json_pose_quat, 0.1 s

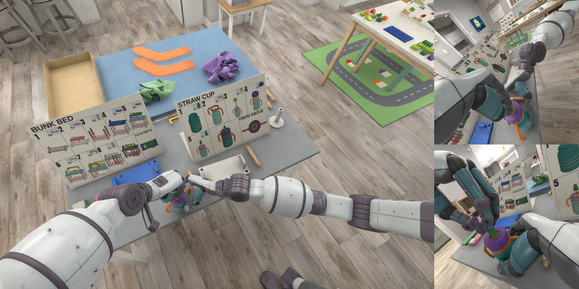R 600 71 50, 14 85 -50, 99 -16 0, 52, tips 22 19 153, 30 91 154, 6 93 154. L 594 74 149, 1 -6 -100, -18 98 -6, 0, tips 21 -47 153, 30 -67 154, 6 -69 155. Camera 312 146 896, 38 -37 -85, -69 -72 1
{"right": {"position": [0.600, 0.071, 0.050], "rotation": [0.324, -0.660, -0.562, -0.379], "gripper": 0.052, "thumb": [0.022, 0.019, 0.153], "index": [0.030, 0.091, 0.154], "middle": [0.006, 0.093, 0.154]}, "left": {"position": [0.594, 0.074, 0.149], "rotation": [0.002, -0.092, 0.995, -0.030], "gripper": 0.000, "thumb": [0.021, -0.047, 0.153], "index": [0.030, -0.067, 0.154], "middle": [0.006, -0.069, 0.155]}}

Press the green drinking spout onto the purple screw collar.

{"right": {"gripper": 0.038, "thumb": [0.022, 0.046, 0.148], "index": [0.030, 0.076, 0.151], "middle": [0.007, 0.083, 0.152]}, "left": {"position": [0.594, 0.074, 0.144], "thumb": [0.019, -0.054, 0.151], "index": [0.029, -0.065, 0.153], "middle": [0.006, -0.062, 0.151]}}
